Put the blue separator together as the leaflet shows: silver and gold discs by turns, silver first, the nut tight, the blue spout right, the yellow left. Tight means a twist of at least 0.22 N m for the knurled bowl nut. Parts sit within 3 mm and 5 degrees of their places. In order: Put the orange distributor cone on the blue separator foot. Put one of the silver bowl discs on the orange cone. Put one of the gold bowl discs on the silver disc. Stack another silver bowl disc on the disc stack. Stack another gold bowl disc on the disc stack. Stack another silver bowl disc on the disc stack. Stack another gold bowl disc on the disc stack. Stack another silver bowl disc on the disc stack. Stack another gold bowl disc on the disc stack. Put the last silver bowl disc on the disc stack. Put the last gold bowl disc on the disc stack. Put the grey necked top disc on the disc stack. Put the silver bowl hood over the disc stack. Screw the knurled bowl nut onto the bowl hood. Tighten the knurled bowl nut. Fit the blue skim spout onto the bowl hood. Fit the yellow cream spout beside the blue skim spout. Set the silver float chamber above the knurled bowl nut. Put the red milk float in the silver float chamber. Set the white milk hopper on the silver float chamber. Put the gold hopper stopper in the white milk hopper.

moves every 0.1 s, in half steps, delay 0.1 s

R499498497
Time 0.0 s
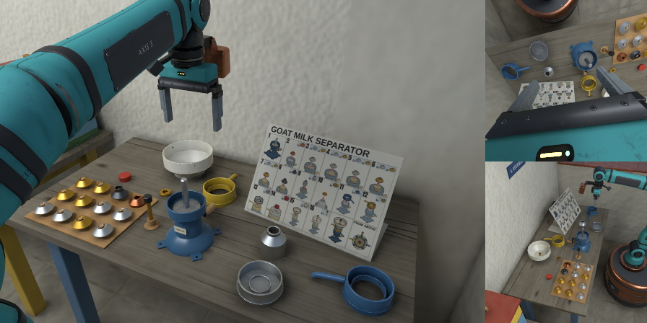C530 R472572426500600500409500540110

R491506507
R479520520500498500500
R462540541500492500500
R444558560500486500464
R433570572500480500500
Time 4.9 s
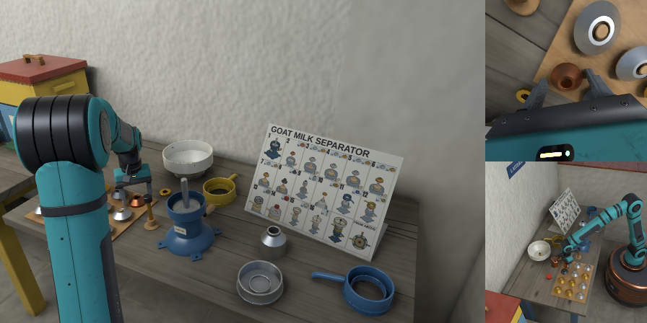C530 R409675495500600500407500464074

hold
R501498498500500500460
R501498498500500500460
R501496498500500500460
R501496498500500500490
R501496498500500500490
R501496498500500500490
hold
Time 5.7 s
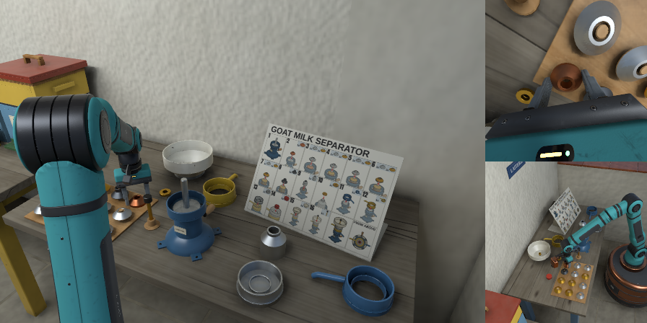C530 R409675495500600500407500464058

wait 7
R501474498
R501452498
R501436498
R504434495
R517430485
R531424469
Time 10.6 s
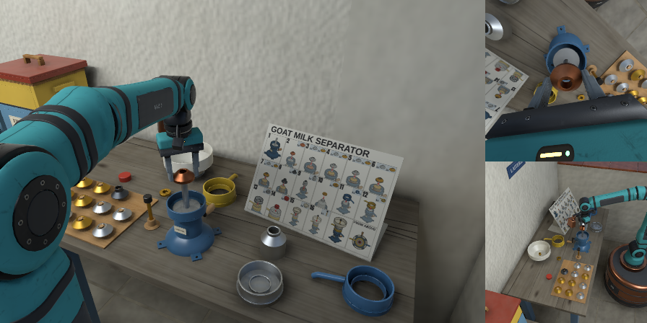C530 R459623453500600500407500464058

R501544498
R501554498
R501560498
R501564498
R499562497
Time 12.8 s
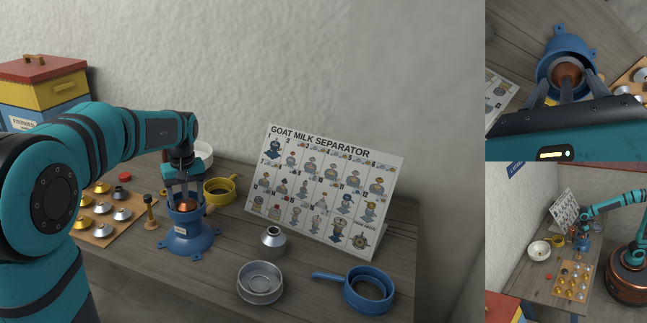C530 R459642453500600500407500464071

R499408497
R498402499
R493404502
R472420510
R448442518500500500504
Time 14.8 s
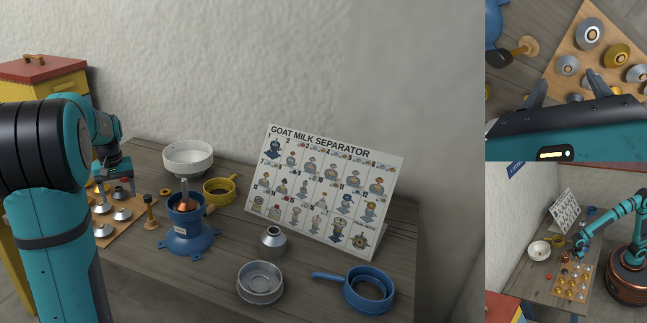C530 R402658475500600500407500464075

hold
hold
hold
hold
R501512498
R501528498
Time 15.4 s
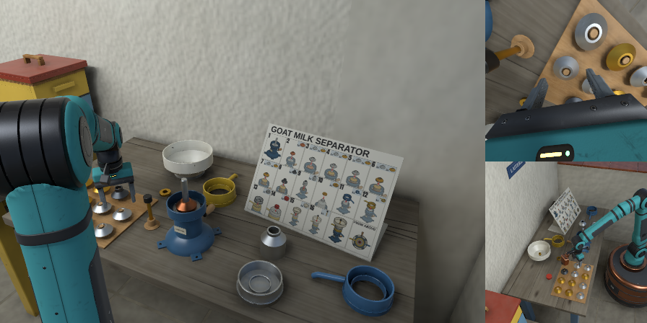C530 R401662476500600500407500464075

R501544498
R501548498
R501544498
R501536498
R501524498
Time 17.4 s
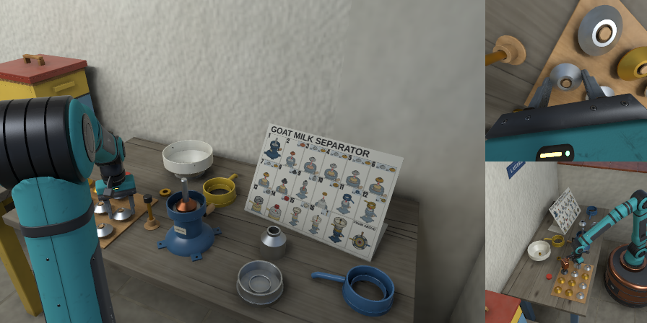C530 R401672476500600500407500464057

R519386490
R539374483
R555372475
R573378467
R588386462
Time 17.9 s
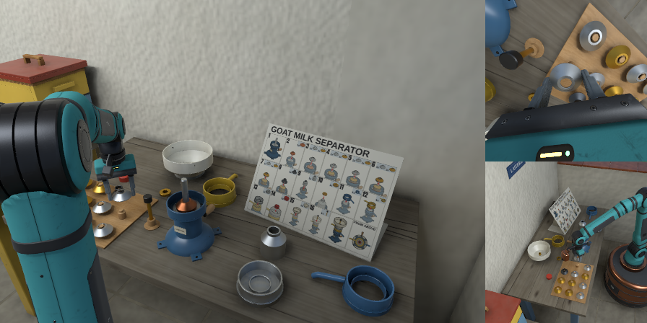C530 R406651474500600500407500464057

R598398459
R608406457
R613416452
R619424450
R624436448
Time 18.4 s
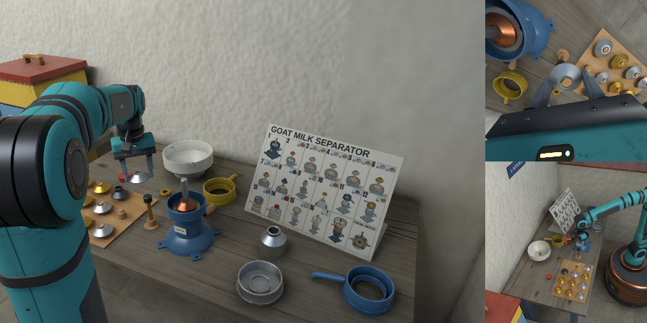C530 R426631466499600500407499464057

R626446447
R624464448
R616480451
R590504463
R562518473
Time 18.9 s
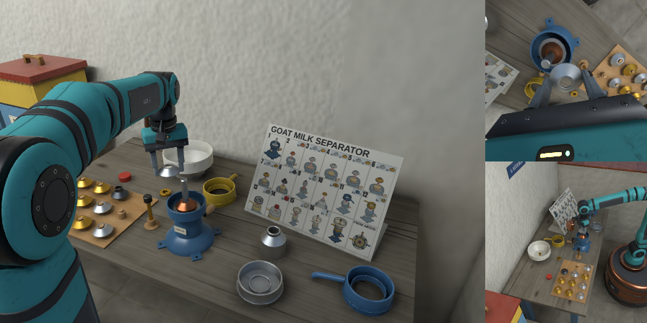C530 R451621456499600500407499464057

R532522485
hold
R503504497
hold
hold
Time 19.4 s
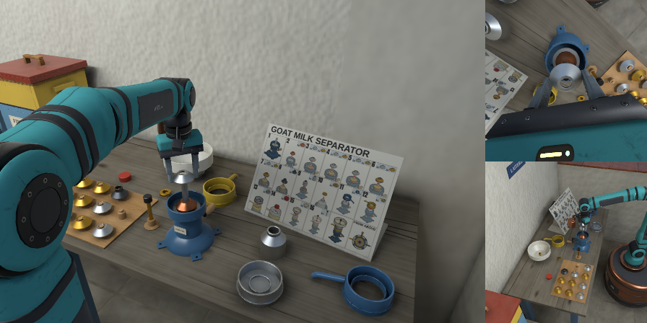C530 R459624453500600500407500464057

R501510498
R501520498
R501526498
R499526497
R499528497
R499534497
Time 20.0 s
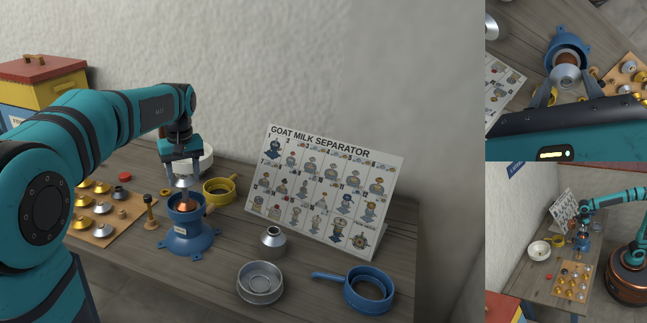C530 R459628453500600500407500464057

R501546498
R500556500
R501562498
R499560497
R499548497
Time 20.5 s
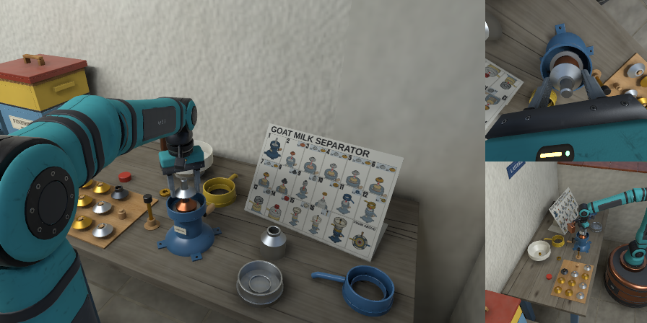C530 R459639453500600499407500464057

R499536497
R501520498
hold
R501502498
hold
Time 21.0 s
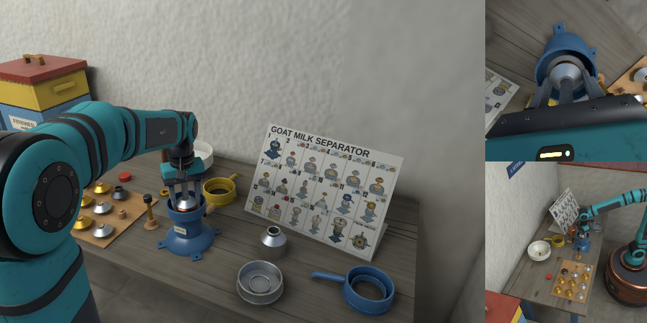C530 R459645453500600500407500464057

hold
R499498497502500501513
hold
hold
R501498498500500500500
hold
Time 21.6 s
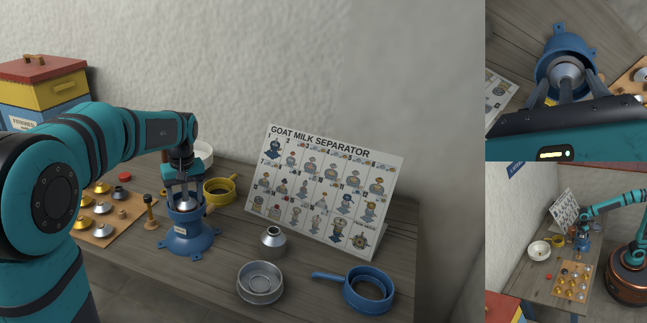C530 R458645453500600500407500464070

hold
R500474500
R500450500
R501424498
R499410497
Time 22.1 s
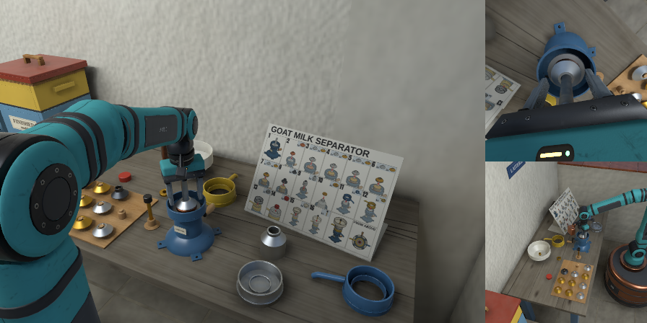C530 R459639453500600500407500464070

R497404497
R491406501
R469420503
R441440507500500500504
R408466511
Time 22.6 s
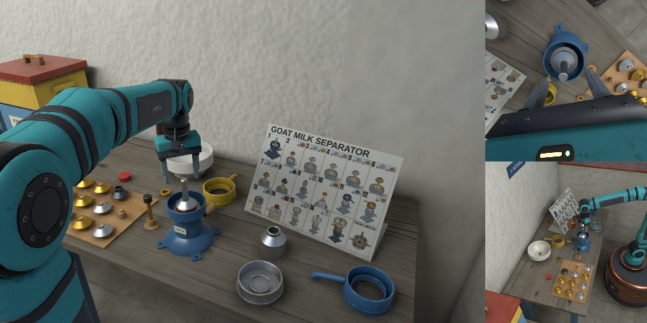C530 R456623454500600500407500464070

R385490515
R370512518
R365526520
R363538519
R366544518
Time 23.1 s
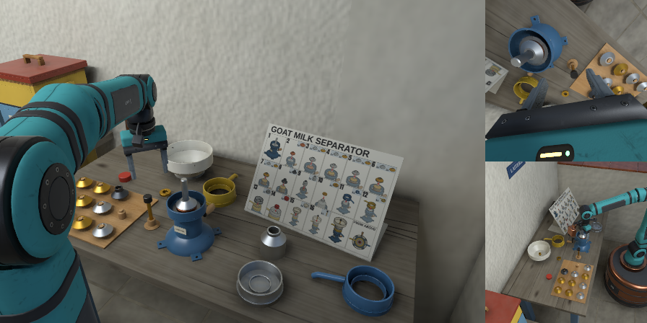C530 R432623457501600500407501464074

R367550516
R369554517
R371558516
R373562516
R376566515
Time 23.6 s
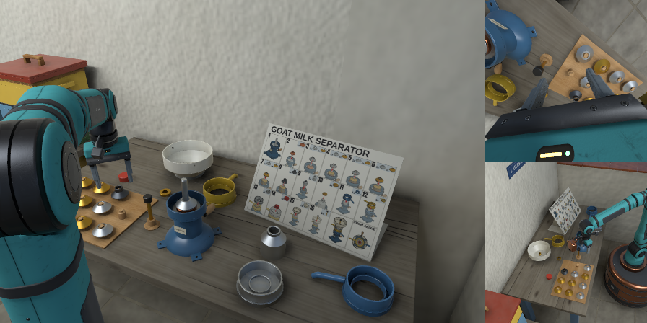C530 R403635461501600500407501464074

R377570516
R382574516
R388578516
R405580512
R425580509
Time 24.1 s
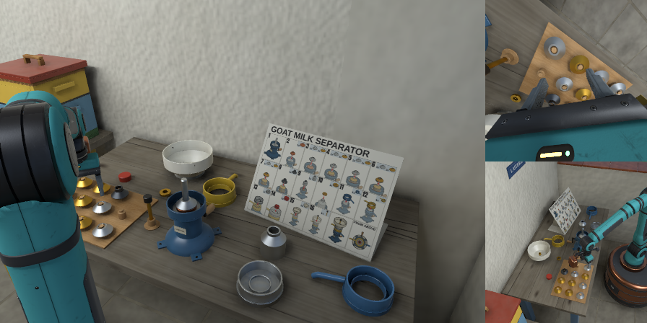C530 R379650464501600500407501464074

R453570505
R476558501
R492536499
hold
R501504498
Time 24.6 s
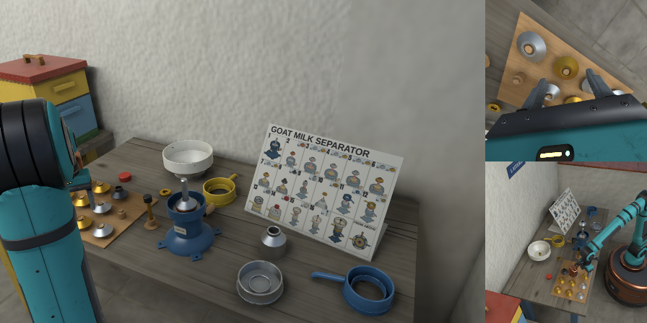C530 R373661465500600500407500464074

hold
hold
hold
R501514498
R501530498
R501544498
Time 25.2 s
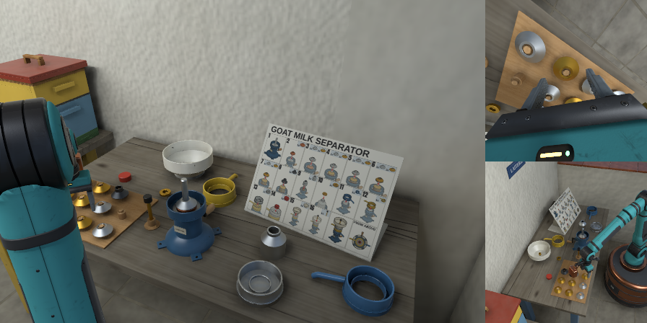C530 R373664465500600500407500464074

R501546498
R501542498
R501536498
R501524498
hold
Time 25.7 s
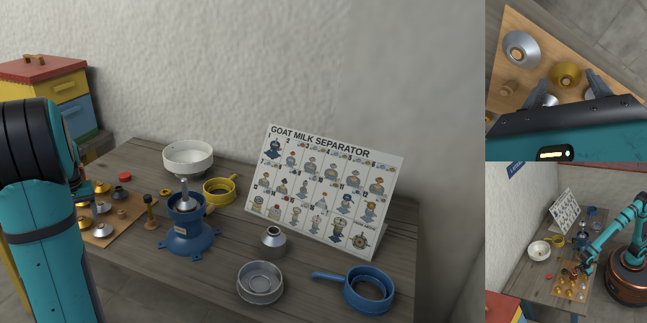C530 R373673465500600500407500464074

hold
R501498498500500500460
R501498498500500500460
R501496498500500500460
R501496498500500500490
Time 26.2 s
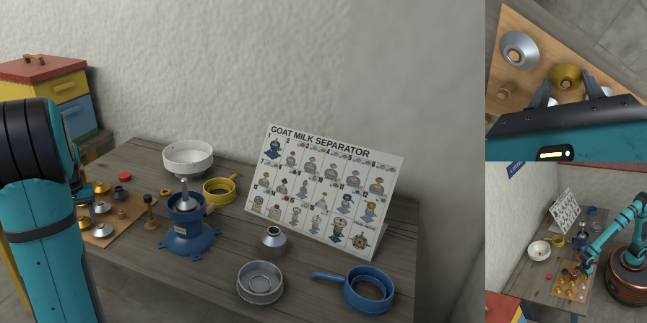C530 R373673465500600500407500464057

R501496498500500500490
R501498498500500500490
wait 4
R501478498
R503458499
R508446497
R519444495
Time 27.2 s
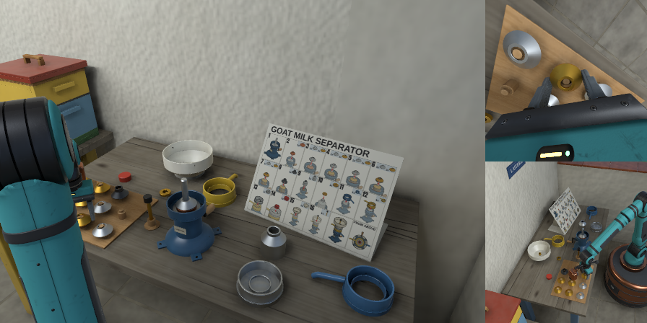C530 R373668465500600500407500464057

R540438492
R565430489
R586420484
R602416482
R608416483
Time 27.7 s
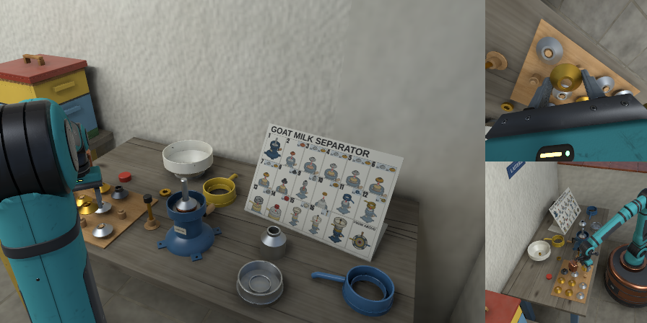C530 R386655463499600500407499464057

R612418482
R613420480
R615420481
R617422482
R618426480
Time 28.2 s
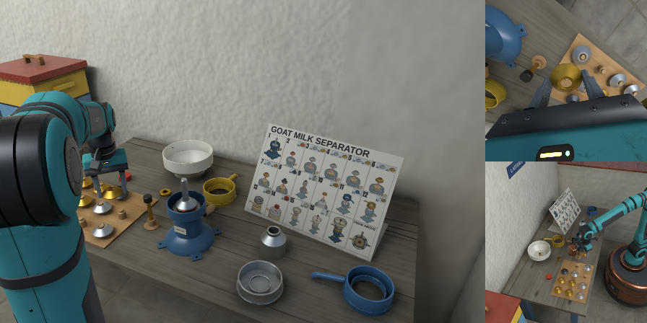C530 R407640461499600500407499464057

R620428479
R620432479
R624434480
R624438480
R628444480
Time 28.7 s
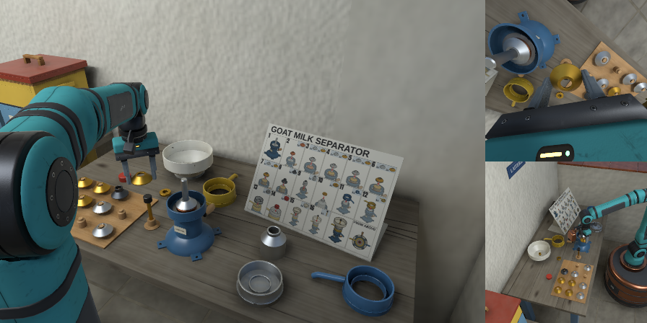C530 R431627457499600500407499464057

R627454477
R618472480
R602492482
R573514488
R546528492
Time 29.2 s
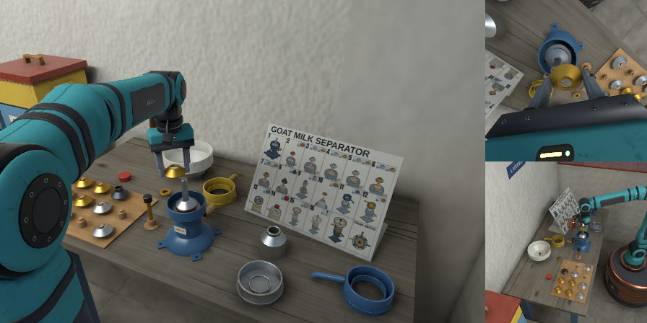C530 R456621454499600500407499464057

R521524495
R508514497
hold
R501500498
hold
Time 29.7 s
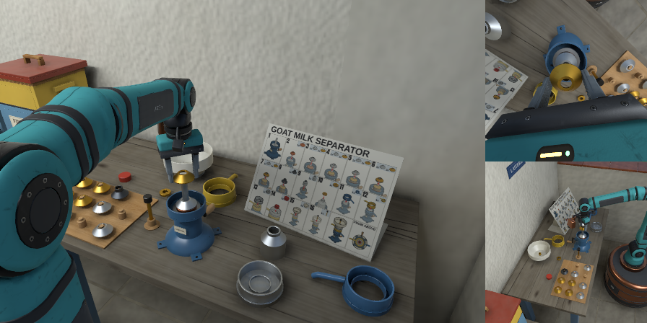C530 R459624453500600500407500464057

hold
R499508497
R499520497
R499526497
R500524500
R501526498
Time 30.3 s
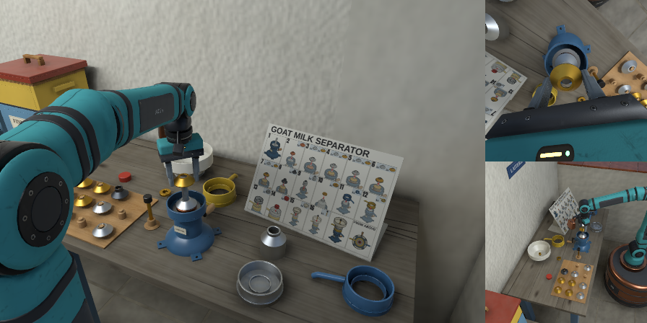C530 R459628453500600500407500464057

R501532498
R501544498
R501554498
R499560497
R499558497
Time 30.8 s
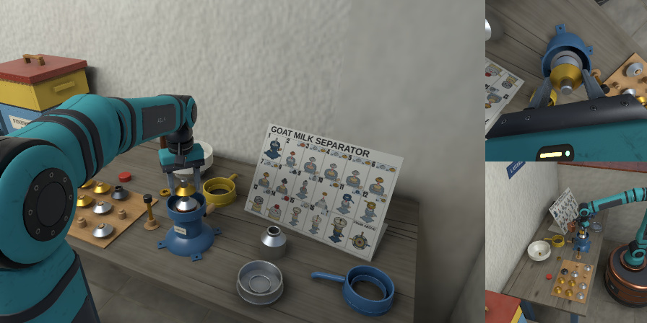C530 R459637453500600499407500464057

R499548497
R499534497
R501520498
hold
hold
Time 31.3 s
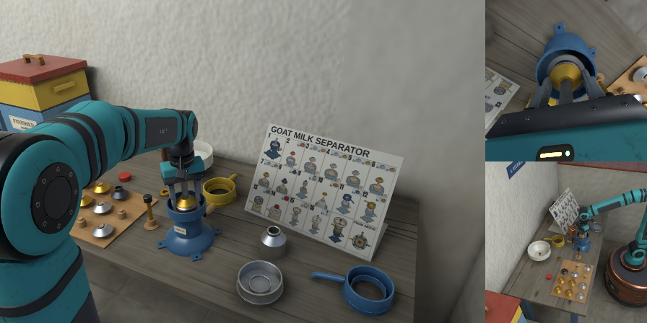C530 R459644453500600500407500464057

hold
hold
R499498497500500500513
hold
hold
hold
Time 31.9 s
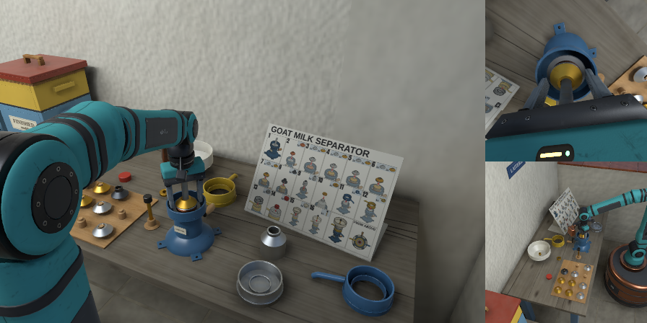C530 R459645453500600500407500464070

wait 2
R500474500
R500448500
R501420498
R499404497
R494400498
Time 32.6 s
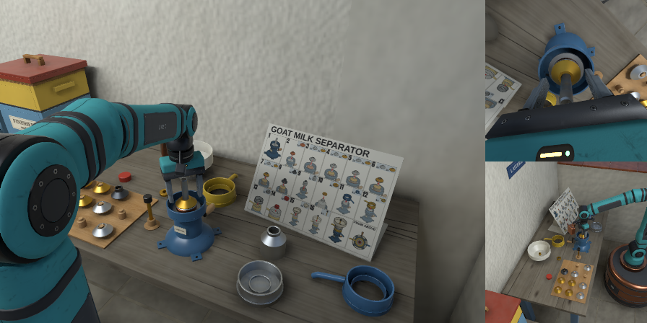C530 R459636453500600500407500464070

R485402500
R456420502
R424444502500500500504
R392476502
R371502505
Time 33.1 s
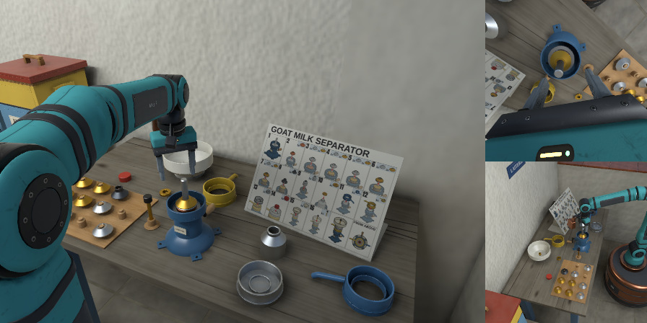C530 R451620454500600500407500464074

R362526506
R360544507
R362556506
R367566505
R373576506
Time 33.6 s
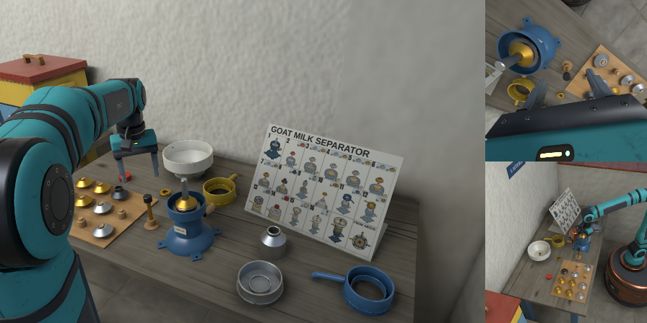C530 R426626455501600500407501464074

R377582505
R385592504
R393600503
R413608502
R433610501
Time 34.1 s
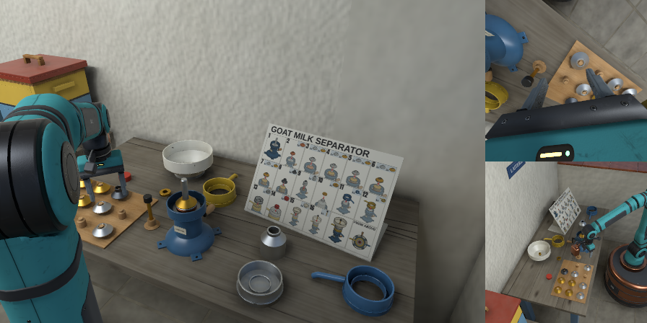C530 R401643456501600500407501464074

R460594499
R481574499
R494542498
hold
R501506498
